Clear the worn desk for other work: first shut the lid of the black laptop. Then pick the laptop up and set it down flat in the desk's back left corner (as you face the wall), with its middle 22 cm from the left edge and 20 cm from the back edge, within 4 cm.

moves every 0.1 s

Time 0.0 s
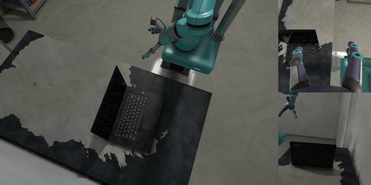C567 R509648368436575519523495597106t500437622i510562623m490562623e564599420

hold
R500502500
R500509500e500509500
R500518500e500518500
R500524500e500523500
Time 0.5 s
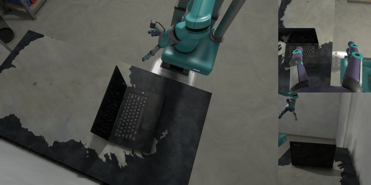C567 R509653368436575519523495597106t500437622i510562623m490562623e564602420

R500526500e500522499
R500526500e500522499
R500523500e500522500
R500521500e500522500
R500521500e500522500
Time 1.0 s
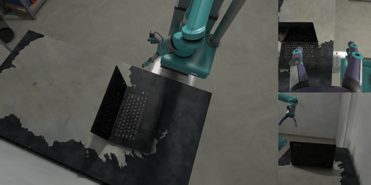C567 R509666368436575519523495597106t500437622i510562623m490562623e564614420

R500517500e500522500
R500510500e500517501
hold
hold
hold
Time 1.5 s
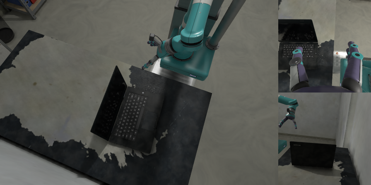C567 R509669368436575519523495597106t500437622i510562623m490562623e564620420

hold
R494500496
R487500491498499499500
R477500484496499498500
R469500479494498497500
R461500473491497496500
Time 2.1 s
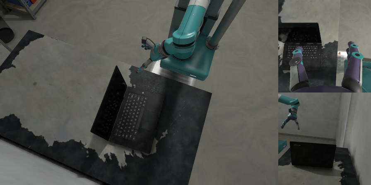C567 R503669363438577516522498597106t500437622i510562623m490562623e561621414

R454499469488496495500
R451499467486495494500
R450499467484495494500
R450499467482494493500
R450499467480494492500
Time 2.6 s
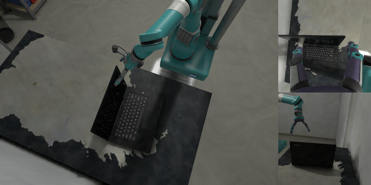C567 R477669345449585491516519597106t500436622i510563623m490563623e548625401

R450499467479493491500
R451499468478493491500
R455499472479493491500
R462500476481494492500
R473500482485495495500
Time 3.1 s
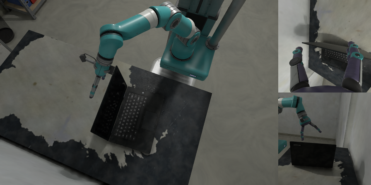C567 R455669329467584458512548587106t500436622i510563623m490563623e525638391

R483500488490497497500
R491499494494498499500
hold
hold
R501499500500500500500
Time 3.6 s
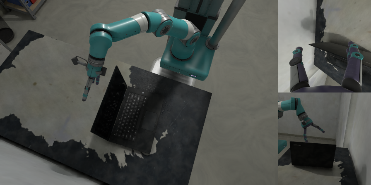C567 R451669325470581449511556582106t500436622i510563623m490563623e519644390

R500500500
hold
R500501500
R500504500
R501509500
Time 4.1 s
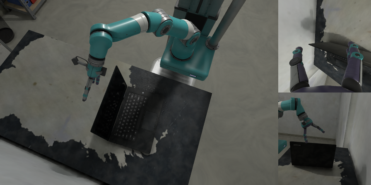C567 R451670325471581449511556582106t500436622i510563623m490563623e519643390

R501518500
R502525499
R505528499
R509526498
R517519496501500499500
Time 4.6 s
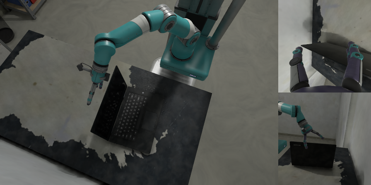C567 R453681325470581449511556582106t500436622i510563623m490563623e523639392

R524510493
R534502489503500498500
R541498486504501497500
R547499483505501496500
R549502483505501496500
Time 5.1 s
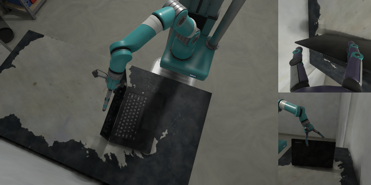C567 R470683320473584453513551585106t500436622i510563623m490563623e533633391

R550507483505501496500
R549512483505501496500
R548519483506501495500
R545524484506501495500
R541530485506501495500
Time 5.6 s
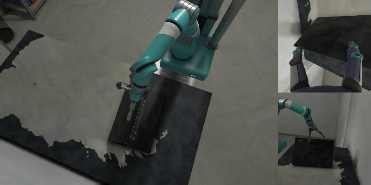C567 R495691312478590462518542589106t500436622i510563623m490563623e543631388

R538534487505501496500
R534539488505501496500m500499500
R530541490505501496500
R525543491505501496500
R520542493505501496500
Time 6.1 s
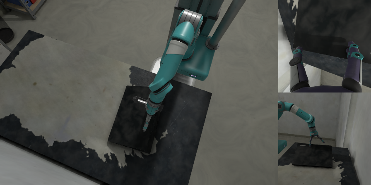C567 R512711307483594472522532592106t500436622i510563623m490562623e546635380

R515539494504500497500
R510534495504500497500
R507529497503500498500
R505524498502500498500
R503519499501500499500m500501501
